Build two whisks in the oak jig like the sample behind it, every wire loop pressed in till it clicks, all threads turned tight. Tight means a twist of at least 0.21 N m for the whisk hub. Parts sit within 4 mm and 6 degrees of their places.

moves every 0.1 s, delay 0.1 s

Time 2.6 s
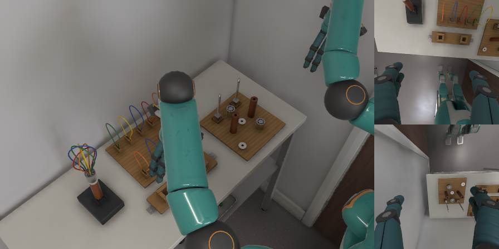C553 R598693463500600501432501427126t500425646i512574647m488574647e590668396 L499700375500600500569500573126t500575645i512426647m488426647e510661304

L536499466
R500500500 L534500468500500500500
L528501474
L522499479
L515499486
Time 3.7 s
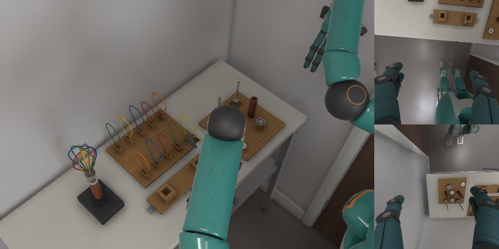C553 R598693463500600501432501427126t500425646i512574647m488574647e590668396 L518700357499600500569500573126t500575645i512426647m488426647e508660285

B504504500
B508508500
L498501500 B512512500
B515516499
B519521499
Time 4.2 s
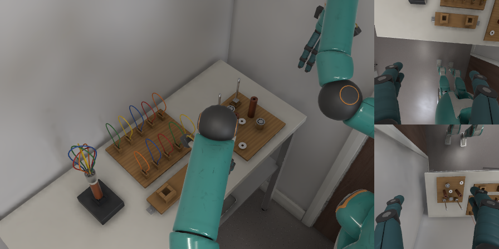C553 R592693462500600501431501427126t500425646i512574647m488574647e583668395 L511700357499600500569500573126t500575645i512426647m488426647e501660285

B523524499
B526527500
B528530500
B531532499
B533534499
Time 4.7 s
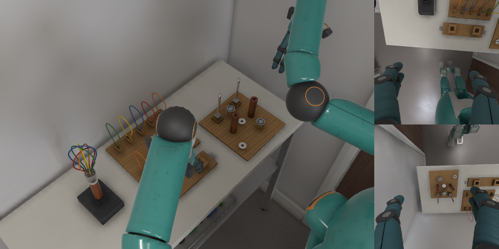C553 R571693461500600501431501427126t500425646i512574647m488574647e563668394 L490700357499600500569500573126t500575645i512426647m488426647e481660285

B535536499
B535538499
B536538499
B537538499
B536538499
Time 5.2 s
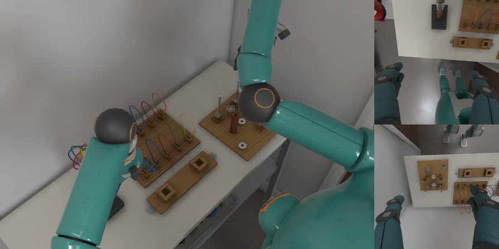C553 R544693460500600501431501428126t500425646i512574647m488574647e535668393 L462700355499600500569500572126t500575645i512426647m488426647e452660284

B535537499
B534536499
B533534499
B531532499
B528529499
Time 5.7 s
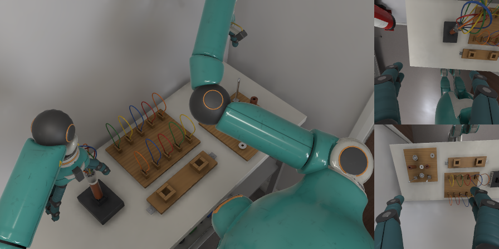C553 R518693459500600501431501428126t500425646i512574647m488574647e509668392 L436700355500600500569500572126t500575645i512426647m488426647e426660283

B525527499
B522523500
B519520500
B515516500
B511512499
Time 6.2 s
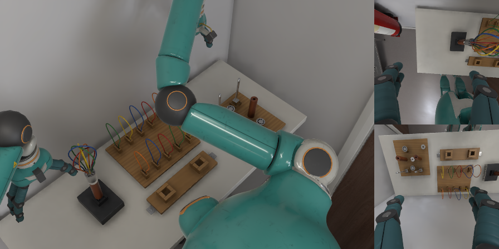C553 R501693458500600501431501428126t500425646i512574647m488574647e492668391 L419700354500600500569500572126t500575645i512426647m488426647e409660282

B508508499
L502499500
hold
hold
hold
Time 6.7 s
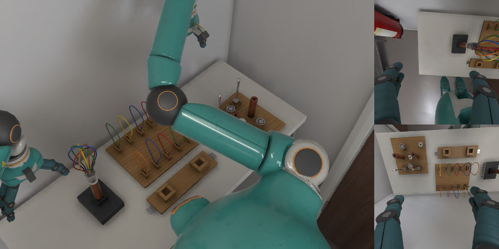C553 R499693458500600501431501428126t500425646i512574647m488574647e489668391 L417700355499600500570500572126t500575645i512426647m488426647e406660283

hold
hold
hold
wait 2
R500499500
R499495502502499501500
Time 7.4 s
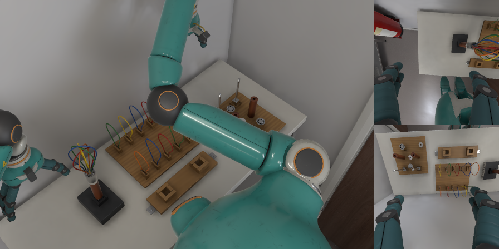C553 R499693458500600501431501428126t500425646i512574647m488574647e489668392 L417700355499600500570500572126t500575645i512426647m488426647e406660283

R499487504505498502500
R500479505508497504500e501494499
R501472507510496505500e502493499
R504466509513496505500e503490500
R508458512516498505500e505488501
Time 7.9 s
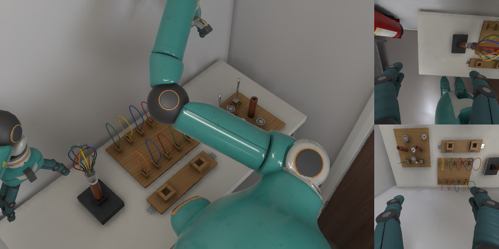C553 R499682461494599514434507425126t500425646i512574647m488574647e491664391 L417700355499600500570500572126t500575645i512426647m488426647e406660283

R516455514517501504500e506488504
R527451518519505503500e508487508
R538449521521510503500e510489513
R548444520522514502500e513488516
R556441516523517501500e515488518
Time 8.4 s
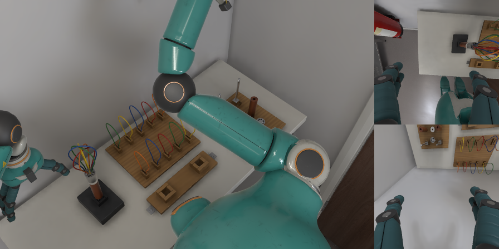C553 R513655471491587549427527438126t500425646i512574647m488574647e496657397 L416699355499600500570500572126t500575645i512426647m488426647e406659283

R562439511525519501500e516489520
R566435504526521500500e517489520
R569433496527523499500e519490522
R574428490530528498500e522492525
R582422486536536500500e525495528
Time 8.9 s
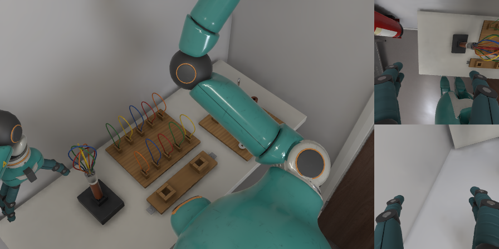C553 R548619474517555582412546488126t500425646i512574647m488574647e506651408 L416700355499600500570500572126t500575645i512426647m488426647e406660283

R579422485540540502500e526500530
R564428485541537502500
R548432483542531501500
R534435480543524498500
R522437477543519495500
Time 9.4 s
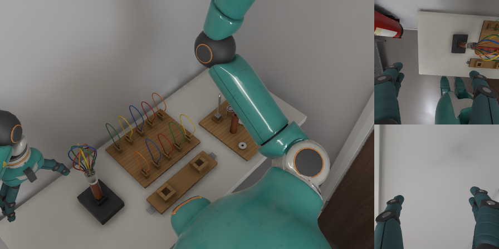C553 R584578465569496573429519568126t500425646i512574647m488574647e520651423 L416700355499600500570500572126t500575645i512426647m488426647e406660283

R510439476542514491500e520509519
R499443476539509488500
R489448477537505485500
R480454480534501482500
R474460484530498480500
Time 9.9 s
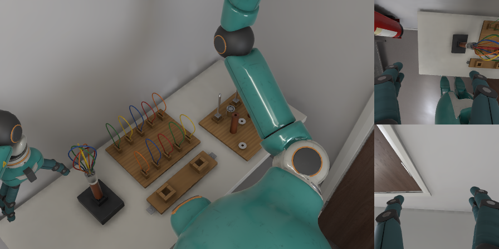C553 R585546451572441536442475578126t500425646i512574647m488574647e531655432 L417700354499600500570500572126t500575645i512426647m488426647e406659283

R470466487526495480500
R466473491522493479500
R465479495517493480500
R466485498514493481500
R469489500510492482500
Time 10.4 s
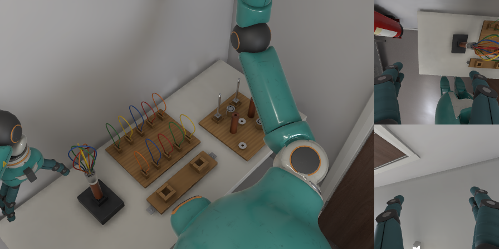C553 R567530445543410510424471558126t500425646i512574647m488574647e541658437 L417700355499600500570500572126t500575645i512426647m488426647e406659283

R473493502507493484500
R477495503506494487500
R482497503504495490500
R487498503502497492500
R492499502501498495500
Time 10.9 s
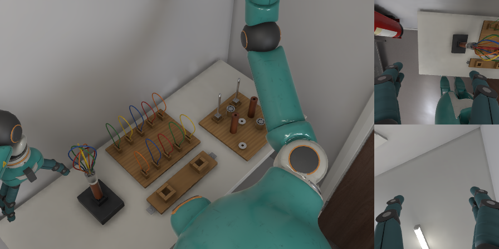C553 R553527446519402503412485546126t500425646i512574647m488574647e546659439 L417700355499600500570500572126t500575645i512426647m488426647e406659283

hold
hold
hold
R500500499
R499500497501500499500
R496499493503500496500
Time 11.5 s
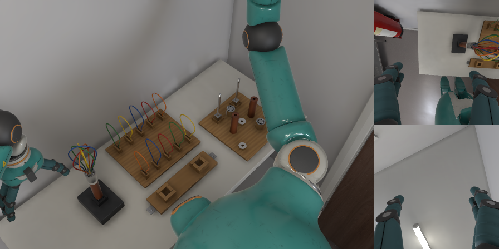C553 R552527446515401503411487545126t500425646i512574647m488574647e546659439 L417700355499600500570500572126t500575645i512426647m488426647e406659283

R493499487504501493500
R489499482506501490500e517501504
R484500478508501486500e525500504
R478503476508501482500e527501504
R472507475508501479500e532500501
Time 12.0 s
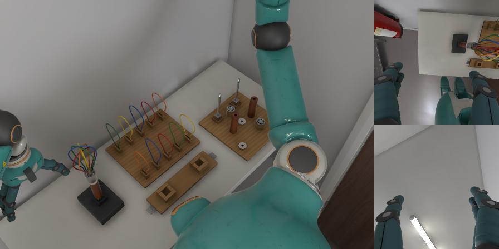C553 R544527436493401491411502545126t500425646i512574647m488574647e556659441 L417700355499600500570500572126t500575645i512426647m488426647e406660283

R463515478506502474500e534502502
R455524483504503470500e537504501
R449534493500503466500e542503498
R450544500497504465500e545500494
R452556510493506463500e547501491
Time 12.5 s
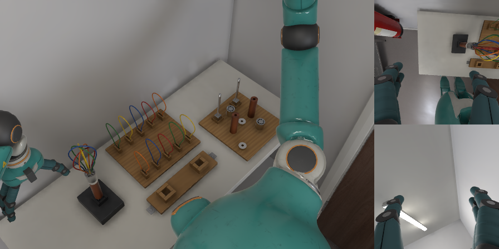C553 R521540429447416488423541549126t500425646i512574647m488574647e577660440 L416700355499600500570500572126t500575645i512426647m488426647e406660283

R454571525488508460500e547502487
R463582536483510460500e546501484
R476592544478512462500e546501480
R490601548473515463500e544501477
R503615548466517463500e541501474
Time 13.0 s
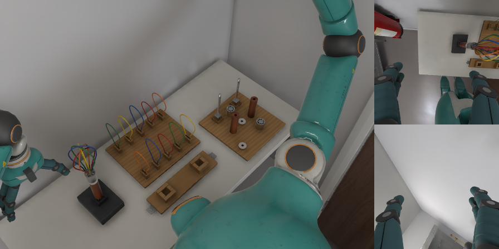C553 R502585447406472519480592534126t500425646i512574647m488574647e603662430 L416700355500600500570500572126t500575645i512426647m488426647e406660283

R513633546458519463500e534502476
R519642538453520464500e522503484
R524638525452522466500
R530625511455524469500
R537614501459525470500
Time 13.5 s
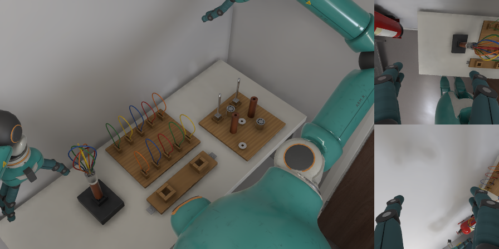C553 R512658467428557538538579453126t500425646i512574647m488574647e615663422 L417699355499600500570500572126t500575645i512426647m488426647e406660283

R543597492465524472500
R546579486471523473500e499505504
R545563483476521475500
R539547482481518479500
R534537484485515482500
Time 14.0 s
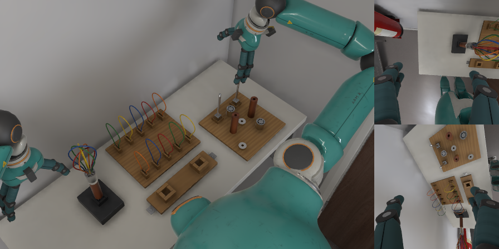C553 R537704460479597513531519407126t500425646i512574647m488574647e616664422 L417700355499600500570500572126t500575645i512426647m488426647e406660283

R526525487489511485500
R518516490493508489500
R510508494497504494500
hold
hold
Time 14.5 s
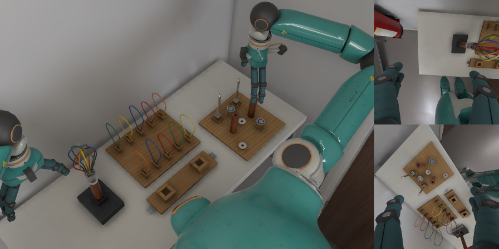C553 R549715454500600501517501401126t500425646i512574647m488574647e616665422 L417700355499600500570500572126t500575645i512426647m488426647e406660283

hold
hold
R499501501t500501500i500499500m500499500
R498503502t500509500i500491500m500491500
R497505503t500512500i500488500m500488500
R496506504t500511500i500489500m500489500
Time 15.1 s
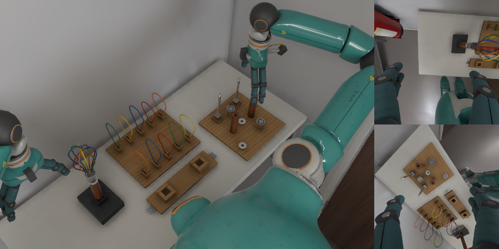C553 R548715454500600501517501402120t500431646i512568647m488568647e615665423 L417700355499600500570500572126t500575645i512426647m488426647e406660283

R495506504t500508499i500490499m500490499
R495506504t500506500i500489500m500489500
R495507504t500506500i500489500m500489500
R494509505t500506500i500488500m500488500
R492511507499501500500t500507500i500489500m500489500
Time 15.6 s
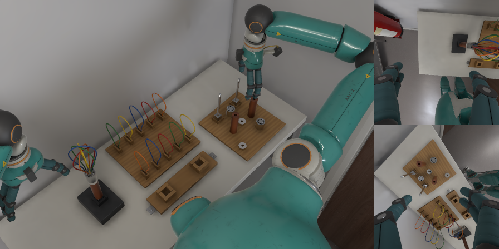C553 R545719456500600501517501402090t500443646i512551647m488551647e613666425 L417700355499600500570500572126t500575645i512426647m488426647e406660283

R492512507t500508500i500488500m500488500
R492511507500500500500t500509500i500488500m500488500
R491511507t500509500i500488500m500488500
R491511507t500509500i500488500m500488500
R492512507t500509500i500488500m500488500
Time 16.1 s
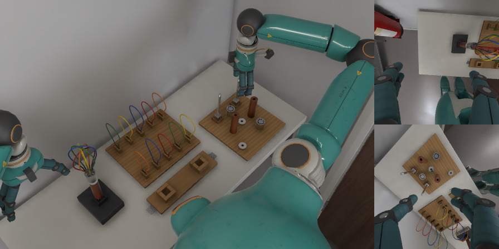C553 R541725460500600500517500401060t500456646i512533647m488533647e608668430 L417700355499600500570500572126t500575645i512426647m488426647e406660283

R492512508t500511500i500488500m500488500
R492512508t500512500i500494500m500494500
R491512507t500512500i500495500m500495500e491501506
R491511507t500513500
R492510507t500504499i500495499m500495499
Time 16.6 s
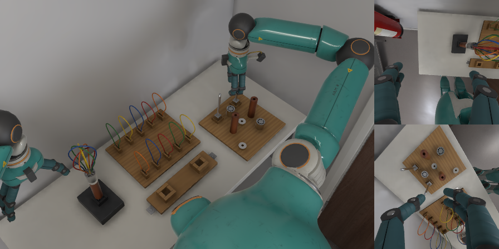C553 R536732464500600500517500401031t500472646i512520647m488520647e603670433 L417700355499600500570500572126t500575645i512426647m488426647e407659283

R493511506t500510496i500490497m500490497
R493510506t500504499i500498499m500498499
R493509506t500509498i500496499m500496499
R494509506t500497501i500504501m500504501
R494508505500500500500t500498501i500505501m500505501
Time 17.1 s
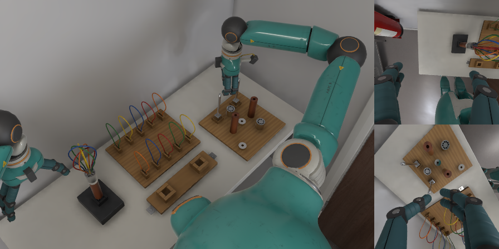C553 R532737468500600500517500401013t500483644i512514645m488514645e599672436 L417700355499600500570500572126t500575645i512426647m488426647e406659283

R494508504t500497502
R495507504i500503501m500503501
R496506504
R496505503
R496505503
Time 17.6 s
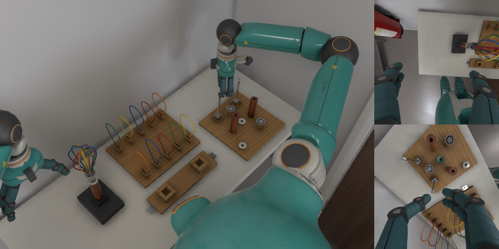C553 R530741470500600500517500401022t500480646i512519647m488519647e596674438 L417700355499600500570500572126t500575645i512426647m488426647e406659283

R497504503
R498503502
R498502501
R498502501
R499502502
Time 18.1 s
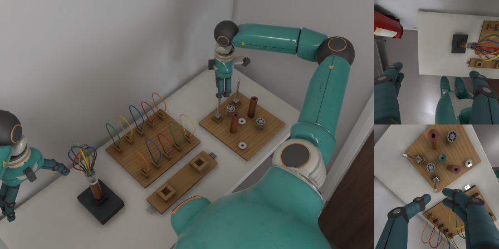C553 R528743471500600500517500401022t500480646i512519647m488519647e595675439 L417700355499600500570500572126t500575645i512426647m488426647e406659283

hold
R499501501
hold
R500500500
hold
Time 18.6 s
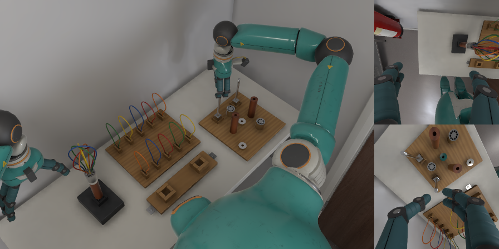C553 R528743472500600500517500401022t500480646i512519647m488519647e594675439 L417700355499600500570500572126t500575645i512426647m488426647e406659283

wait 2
R499511500
R499523501
R499532501
R499535500
R500535500
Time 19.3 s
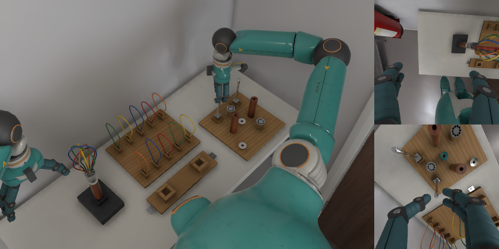C553 R527754472500600500517500401022t500480646i512519647m488519647e593679441 L417700355499600500570500572126t500575645i512426647m488426647e406659283

R500533500e494508504
R500527500
R499520500
R500513500
R501510499
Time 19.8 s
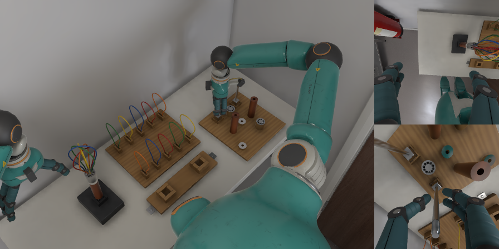C553 R527768472500600500517500401022t500480646i512519647m488519647e590683442 L417699355499600500570500572126t500575645i512426647m488426647e406660283

R500505500
hold
hold
hold
R500500501
hold
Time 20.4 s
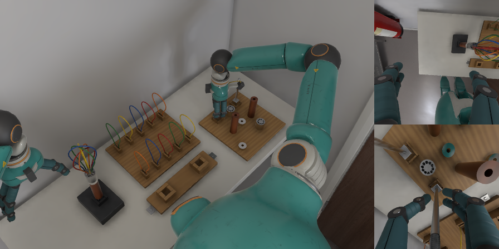C553 R527770472500600500517500401022t500480646i512519647m488519647e590683443 L417700355499600500570500572126t500575645i512426647m488426647e406660283

R499500501
hold
hold
hold
Rt500505500i500495500m500495500
hold
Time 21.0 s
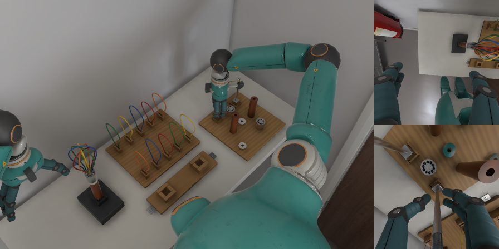C553 R527770472500600500517500401020t500481646i512518647m488518647e590683443 L417700355499600500570500572126t500575645i512426647m488426647e406660283

Rt500505500i500495500m500495500
Rt500505500i500495500m500495500
Rt500505500i500495500m500495500
Rt500505500i500495500m500495500
Rt500505500i500494500m500494500
